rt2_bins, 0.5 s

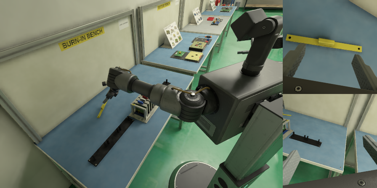R 426 -455 409, 71 67 -21, 69 -59 42, 110. L 684 521 112, 36 53 -77, 82 -57 0, 81. Base. Camera -250 579 842, 73 -28 -63, -40 -91 -6

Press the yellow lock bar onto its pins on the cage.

0 128 128 128 128 128 128 0 142 161 119 128 129 137 60 128 128 128
